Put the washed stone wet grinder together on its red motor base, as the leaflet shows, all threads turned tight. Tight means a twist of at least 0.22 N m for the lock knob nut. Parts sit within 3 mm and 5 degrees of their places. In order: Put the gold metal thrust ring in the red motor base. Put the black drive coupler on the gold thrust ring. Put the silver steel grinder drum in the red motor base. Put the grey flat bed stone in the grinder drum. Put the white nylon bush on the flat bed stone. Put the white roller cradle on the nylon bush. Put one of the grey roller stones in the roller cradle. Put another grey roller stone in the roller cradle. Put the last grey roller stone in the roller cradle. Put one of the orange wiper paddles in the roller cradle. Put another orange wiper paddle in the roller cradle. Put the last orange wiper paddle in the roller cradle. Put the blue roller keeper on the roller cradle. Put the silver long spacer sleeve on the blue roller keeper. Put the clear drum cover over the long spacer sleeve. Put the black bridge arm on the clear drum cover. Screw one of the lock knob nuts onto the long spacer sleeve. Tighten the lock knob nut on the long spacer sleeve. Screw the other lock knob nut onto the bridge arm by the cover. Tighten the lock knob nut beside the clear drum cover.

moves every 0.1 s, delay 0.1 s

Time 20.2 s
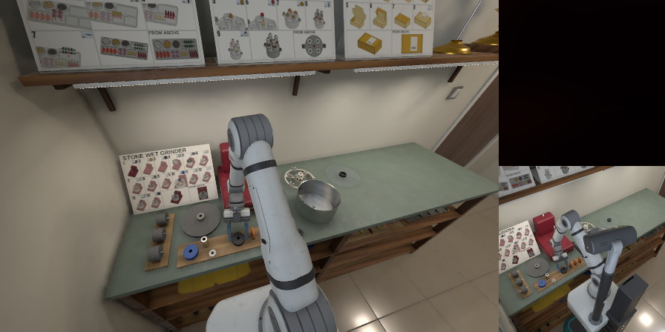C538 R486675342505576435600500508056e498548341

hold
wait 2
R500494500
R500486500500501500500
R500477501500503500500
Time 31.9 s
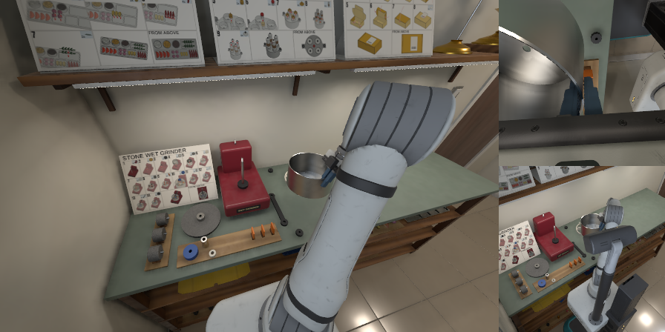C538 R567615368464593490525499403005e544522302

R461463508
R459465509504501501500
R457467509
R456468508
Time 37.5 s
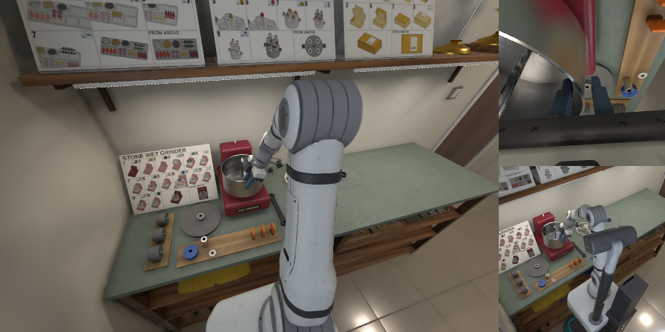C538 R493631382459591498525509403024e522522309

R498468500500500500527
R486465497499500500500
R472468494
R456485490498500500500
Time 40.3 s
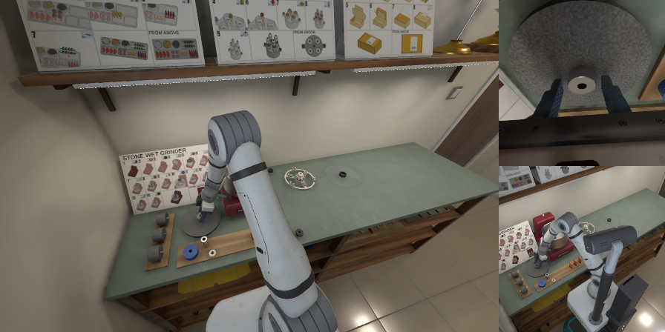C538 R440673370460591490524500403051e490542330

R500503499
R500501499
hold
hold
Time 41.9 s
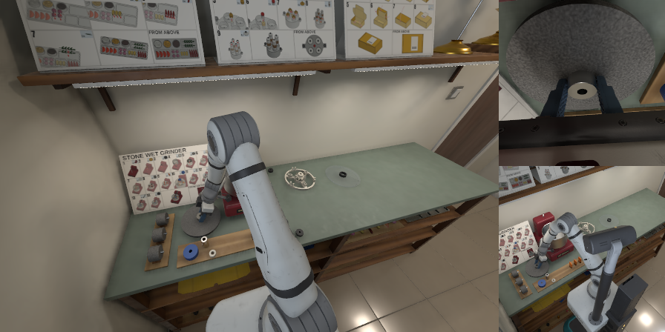C538 R440673370461592490525499403038e490543330

R501461500
R501459501
R500458501
R500458500
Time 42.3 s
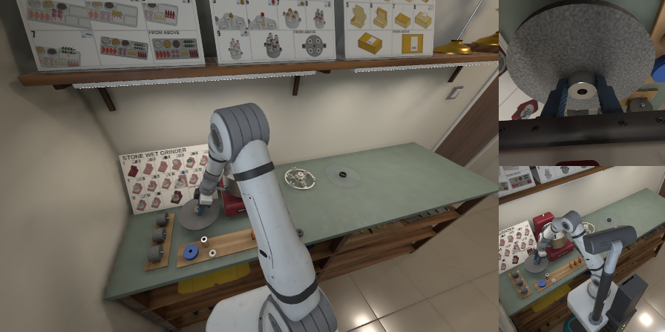C538 R440659370461592490524500403038e494536323

R501456500
R502453501
R505450504
R509448507
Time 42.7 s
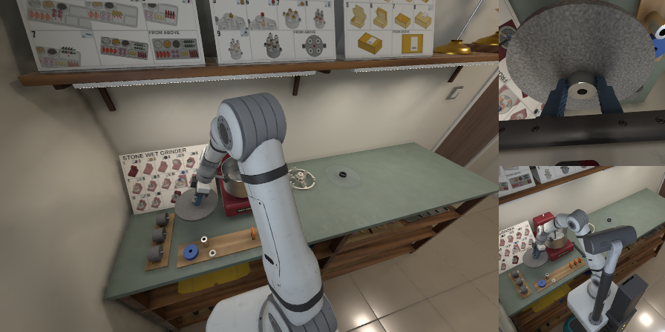C538 R440641370461592490524499403038e500529315

R515449510
R519451513
R524455517
R528459521
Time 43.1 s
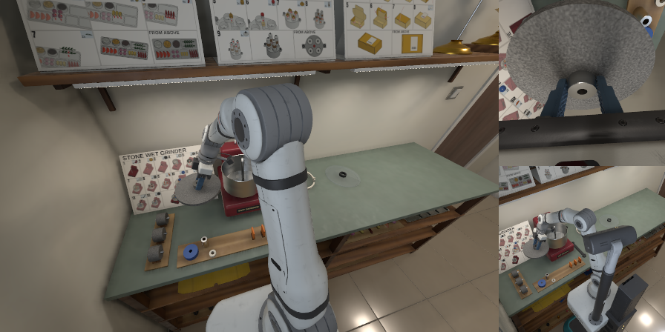C538 R446621374461592490525499403038e506524307

R532463523
R534466524
R537472526
R539478528
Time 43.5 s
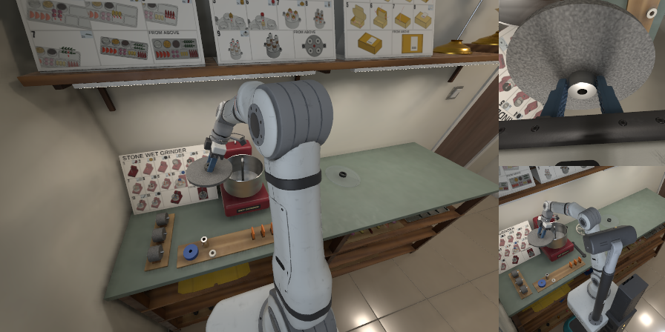C538 R459605384461592490525499403038e512522307

R541486528
R541493528
R538498526
R533501523
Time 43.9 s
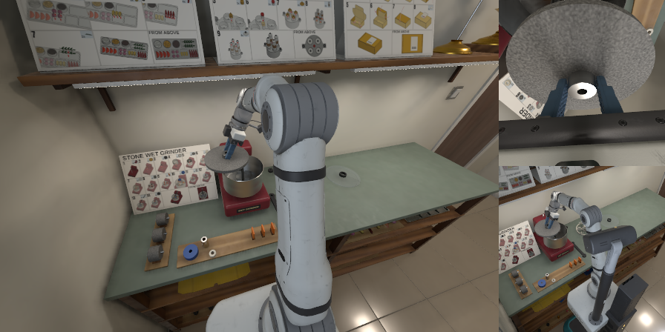C538 R476600396461591490525500403038e517525313

R527502518
R521501513
R513501508
R506501504
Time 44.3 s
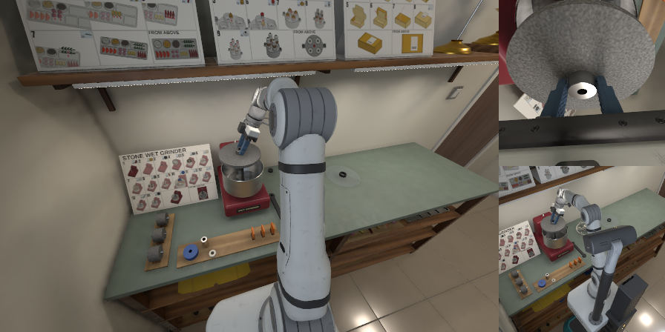C538 R488602404461591490525500403038e520528320

R502499501
R501497499
hold
hold
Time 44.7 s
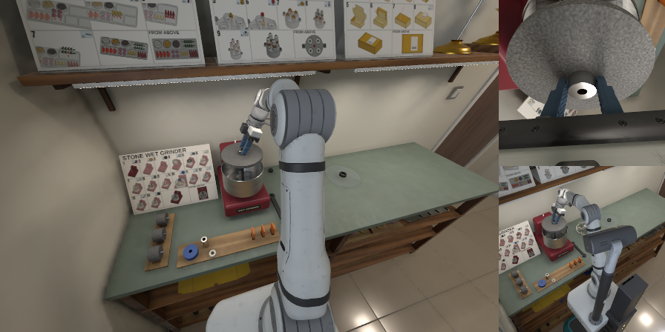C538 R490603405461592490524500403038e521529321

hold
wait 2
R501495498
hold
hold
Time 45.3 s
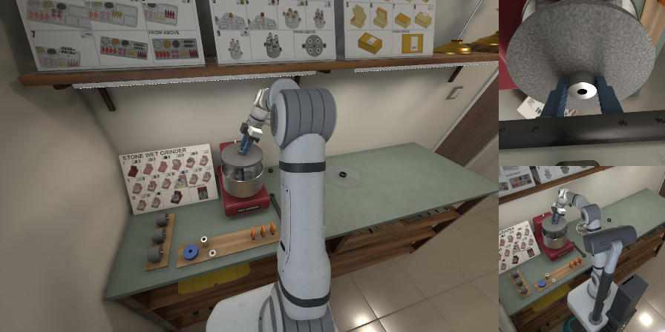C538 R490603405461592490524500403038e521528321

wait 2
R500500499
R500504499
R500506499
R500506498
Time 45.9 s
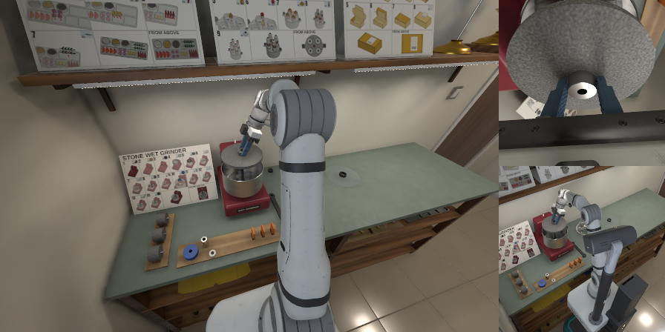C538 R490604405461592490524500403038e521529321

R501506498
R501506499
R501507499
R501507499
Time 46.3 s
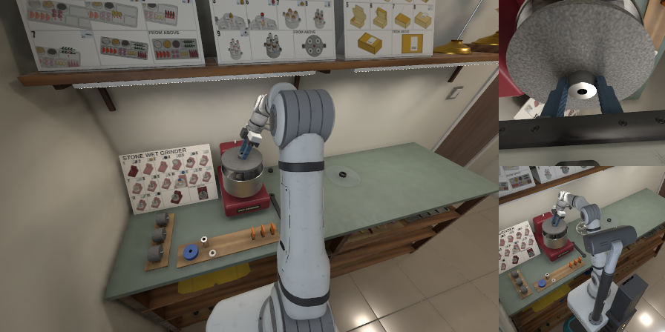C538 R490609405461592490524500403038e521529322

R501508499
R501510499
R501517499
R500523499
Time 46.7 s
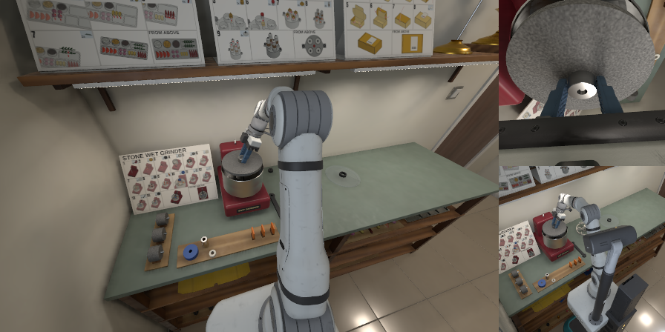C538 R490614405461591490525500403038e521530323

R500528499
R501530499
R501531499
R501530499
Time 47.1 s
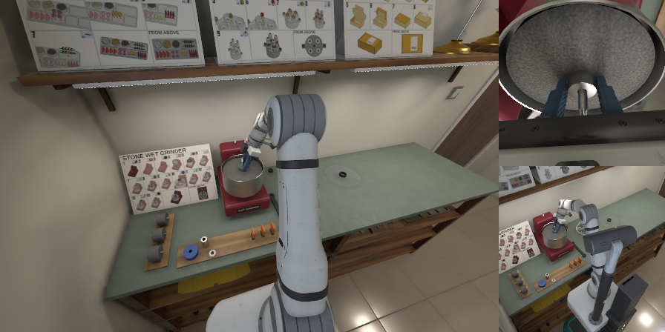C538 R490627405461591490524500403038e520533328

R501526499
R501522499
R501515499
R501509499
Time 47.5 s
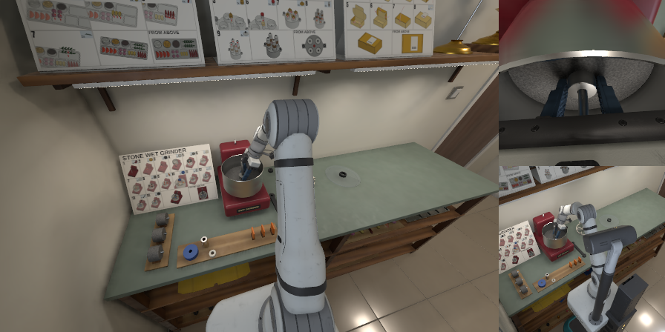C538 R490641405461591490524500403038e520537333

R501504499
R500504499500500500510
hold
hold
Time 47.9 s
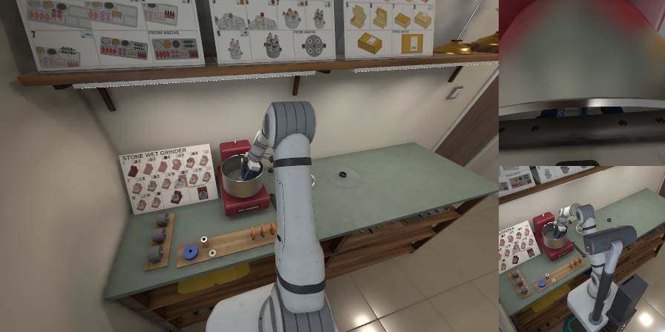C538 R490645405461591490524500403038e519538335

hold
hold
hold
hold
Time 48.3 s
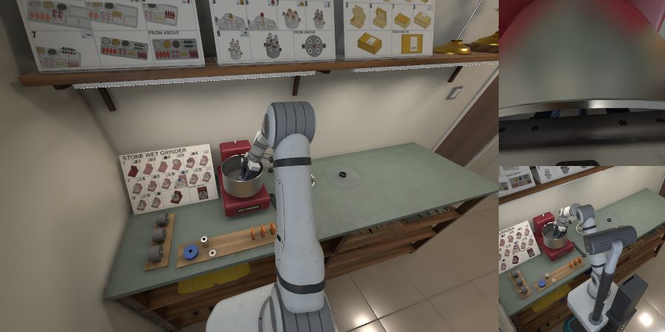C538 R490645405461591490524500403048e519538335

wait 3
R500500500
hold
hold
R500493500
R501484500
R501473500
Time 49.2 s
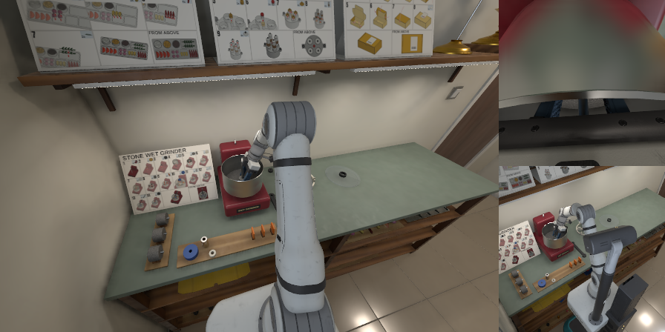C538 R490643405461591490524500403048e519538335

R500466500
R500460500
R500455500
R500452500
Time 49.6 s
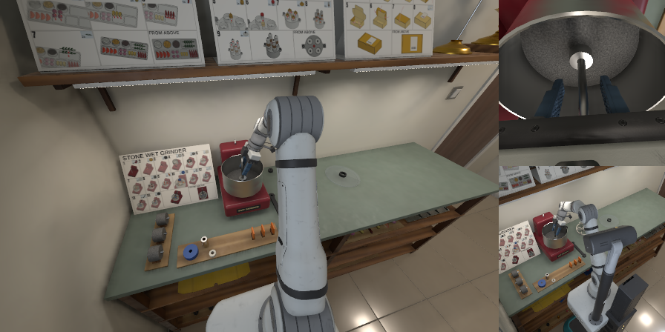C538 R490628405461592490524500403048e520534329

R499451497500499500493
R494455485500492500500
R488464469500483500500
R482485454499477500500
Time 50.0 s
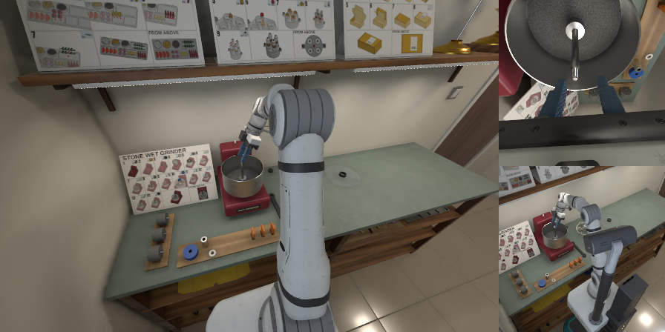C538 R488608401462592487532500405041e520528321

R478505445499473501500
R478519443499471501500
R479525443499469500500
R480529446499468500500
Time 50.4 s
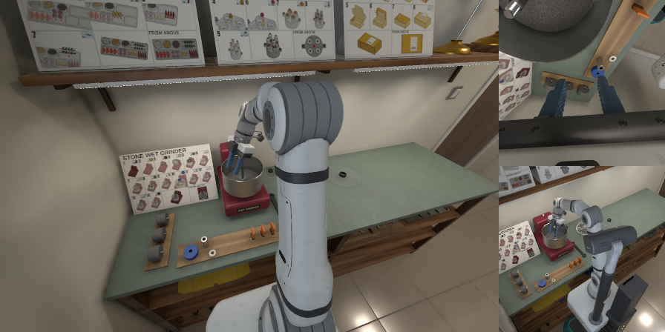C538 R479611378470591473567500426041e517523311

R481532450499467500500
R483536453499467500500
R484538455499468500500
R484540456499468501500
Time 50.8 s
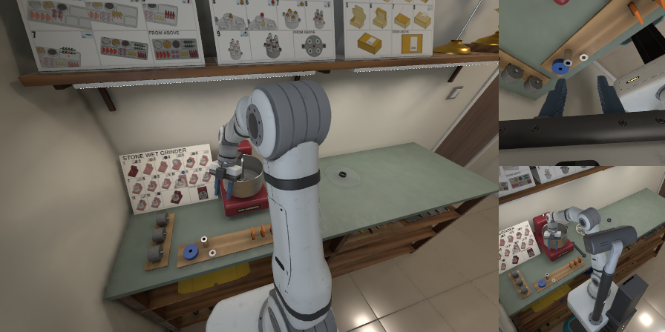C538 R471626356487591461594499467041e511523307

R484542457500469501500
R485544459500470500500
R486545461500473500500
R488544468500477500500
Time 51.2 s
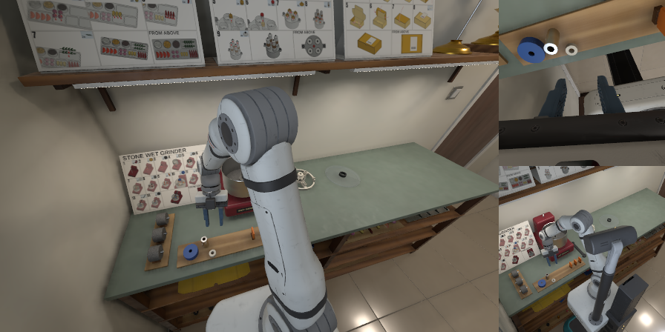C538 R465644338506591459599500513041e501525308

R491542475499481500500
R494537484499485500500
R497530492500490501500
R499520497500495501500
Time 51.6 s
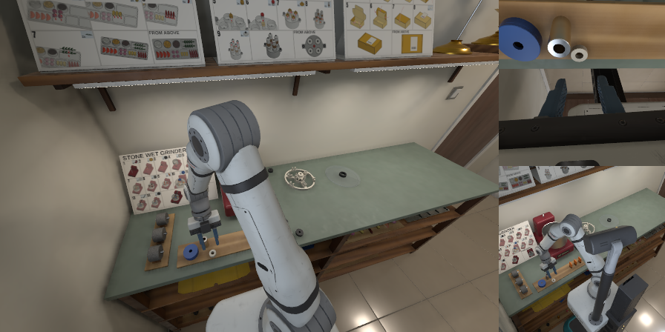C538 R461662328517590461592500539041e488532312

R500512499
R500506500
hold
hold
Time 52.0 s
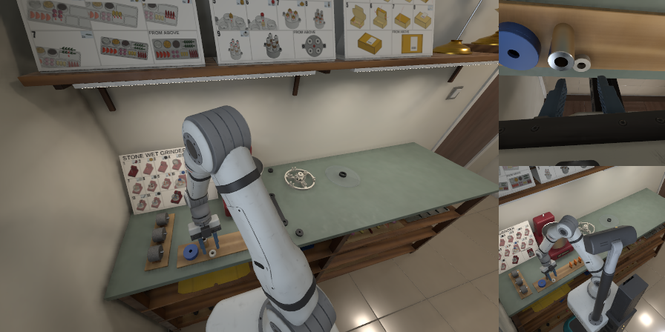C538 R461667328517590461591500541041e484535315

hold
R500505501
R500510501501500499500
R500514500
R500515500
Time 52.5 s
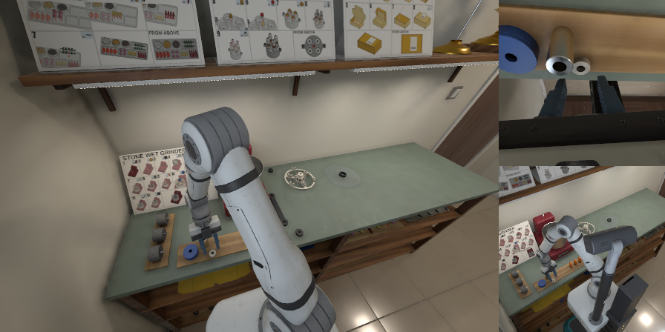C538 R461669328518591461591500541041e483536316

R500513500
R500509501
R500506500
hold
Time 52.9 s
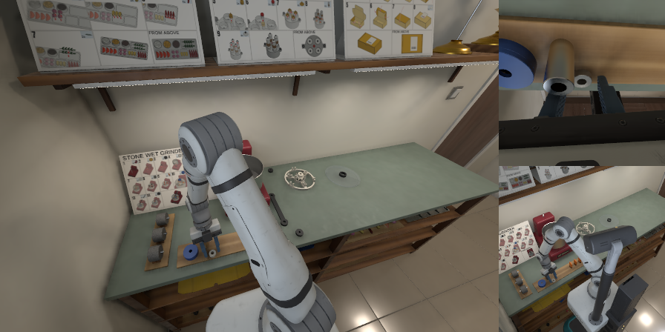C538 R461674328518591462591499541041e480539319

hold
R500500500500500500475
hold
hold
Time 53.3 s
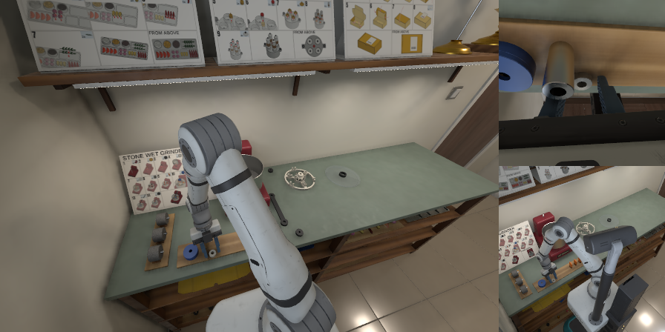C538 R461675328518591462591499541041e480540319

hold
hold
hold
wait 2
R500494500
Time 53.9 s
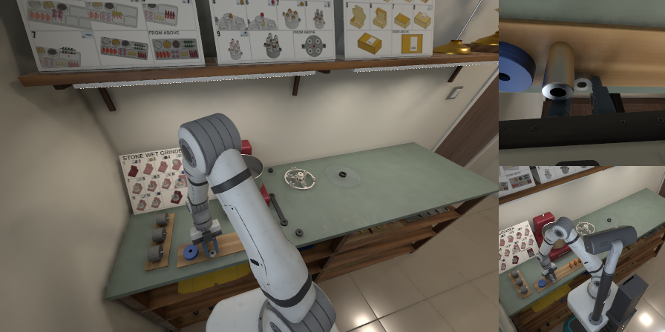C538 R461675328518591462591499541026e480540319

R500486500
R501477501
R502469504
R504460509
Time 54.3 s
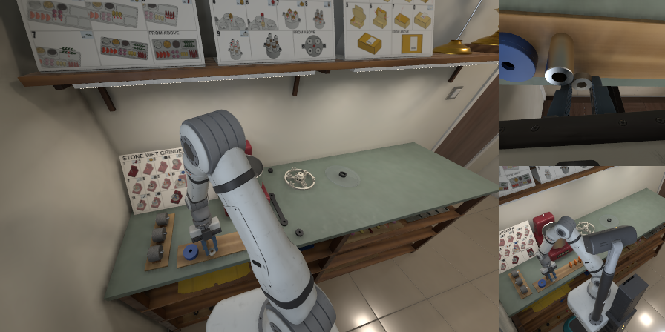C538 R461670328518591462591499541026e483536317

R506453515
R508449523
R511448529
R513449535
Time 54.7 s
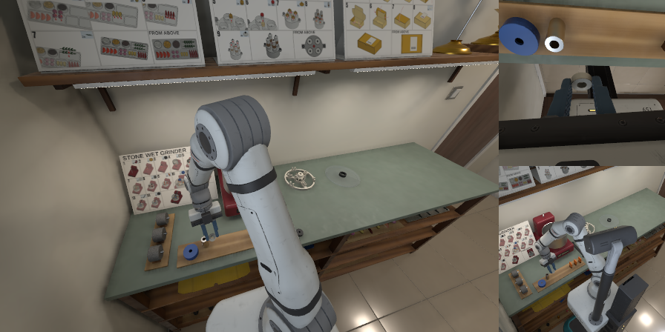C538 R463650335518591462591499541026e493528310

R515452539
R516455542
R517458544
R518461547
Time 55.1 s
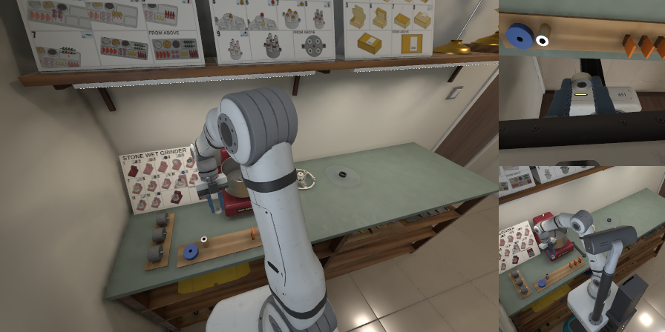C538 R470629351518591462591500541026e501525308

R519464549
R520468552
R520473553500500500500
R520479552
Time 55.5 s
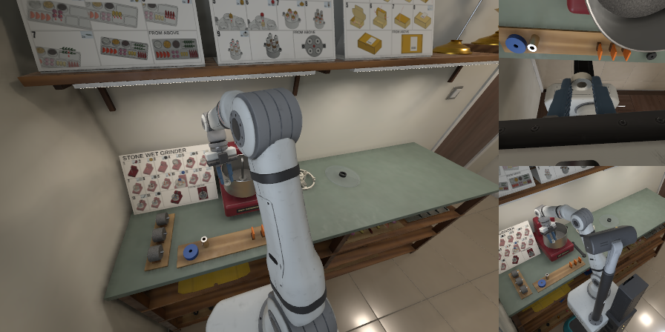C538 R478613372518591462591500541026e504528316

R520485550
R518489546
R516493541
R513498533
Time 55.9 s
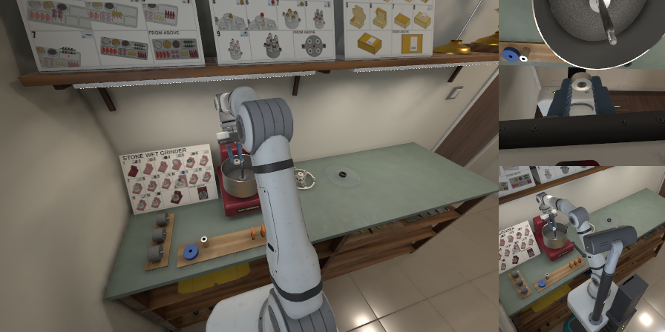C538 R486605393517591461591500541026e505536329

R510502525
R505505515
R502507506
R500505501
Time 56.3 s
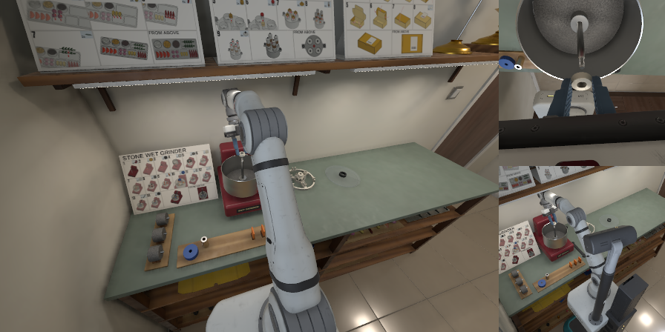C538 R490605404518591461591500541026e506543338

hold
R500500500
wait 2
R500504500
R500508500
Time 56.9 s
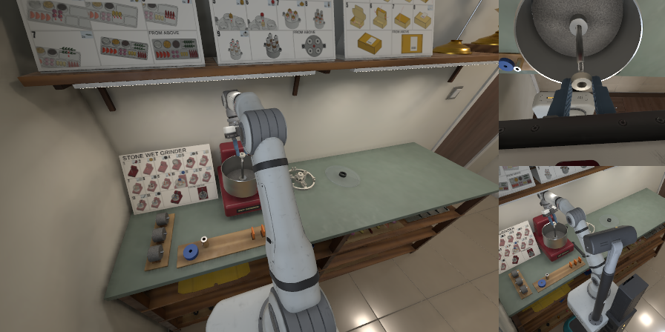C538 R490606405518591462591500541026e506544339

R500510500
R500510500
R500511500
R500511500
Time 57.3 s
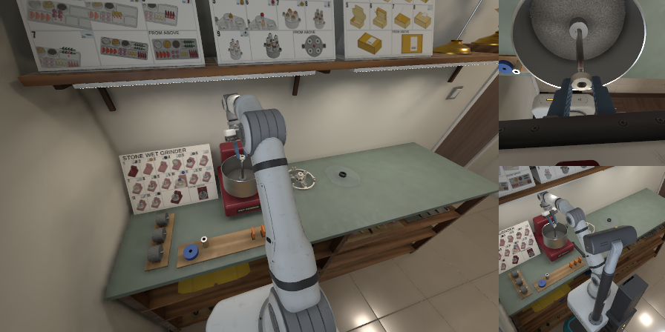C538 R490610405518591462591500541026e505544339

R500511500
R500512500
R500516500
R500521500
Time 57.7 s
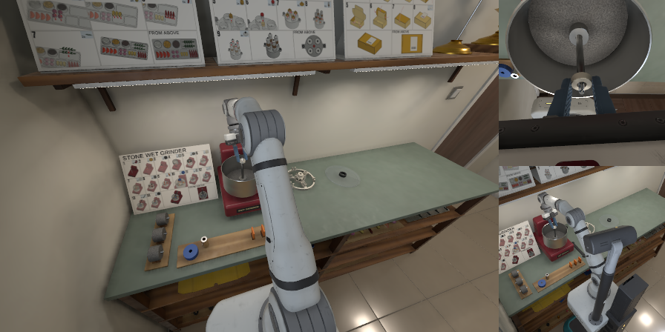C538 R490615405518591462591500541026e505545340

R500528499
R500534499
R500535500
R500532500
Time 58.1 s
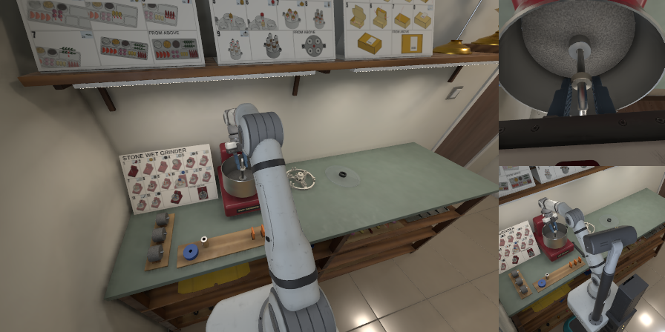C538 R490627405518591461591500541026e505547342

R500524500
R500516500
R500510500
R500506500500500500511
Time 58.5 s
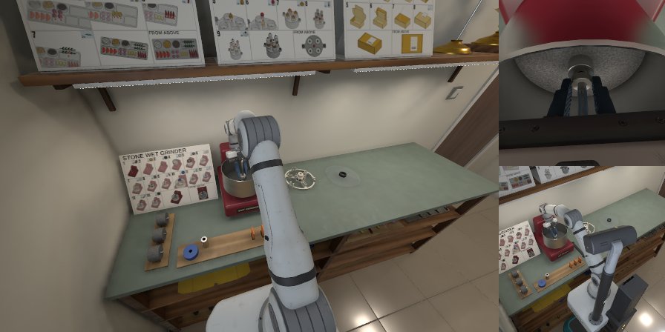C538 R490638405518591462591500541026e504551345

hold
R500501499
hold
hold
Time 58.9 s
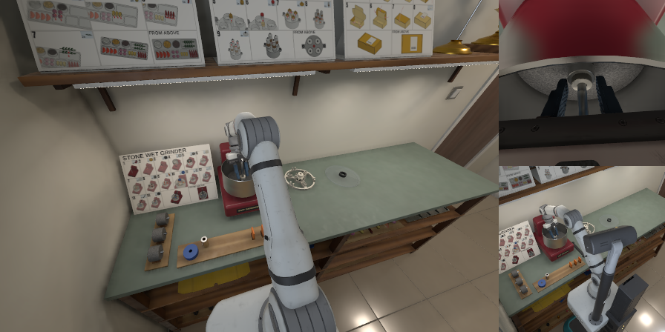C538 R490640405518591461591500541037e504551345

hold
R500492500
R501483500
R501474500
R500467500
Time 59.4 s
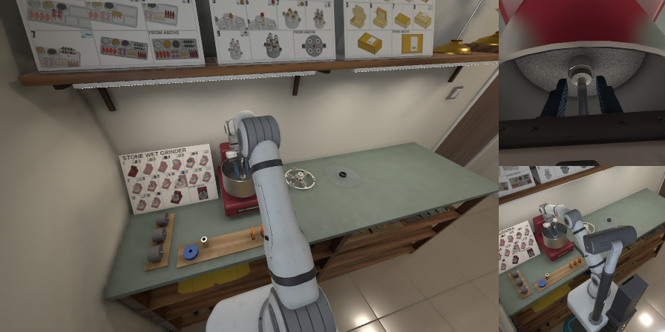C538 R490637405518591462591500541037e504550344

R500459500
R500454500
R501451500500498500500
R505452502500495500507
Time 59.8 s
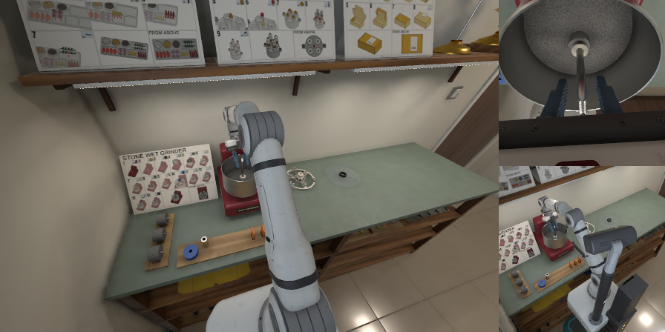C538 R490620405518591462591500541037e505546341

R522467509500488500500
R542487517500479500500
R553509522499473500500
R555524524500469499500
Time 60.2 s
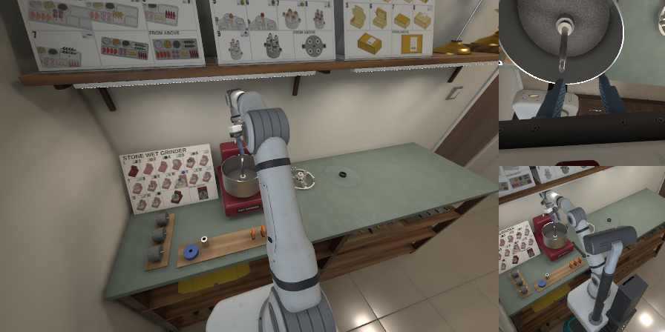C538 R500606409524591466582500557044e508543339

R553530523500467499500
R551529522500467500500
R550528521501467500500
R549528520501466500500
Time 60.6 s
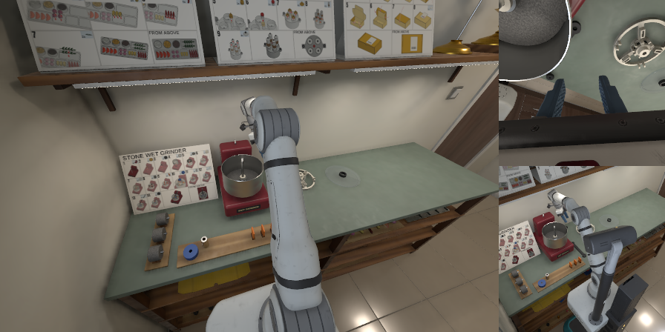C538 R522617419537591480547501588044e515544341

R548527520501466500500
R547527521501466500500
R548528521501466500500
R549529521500467500500
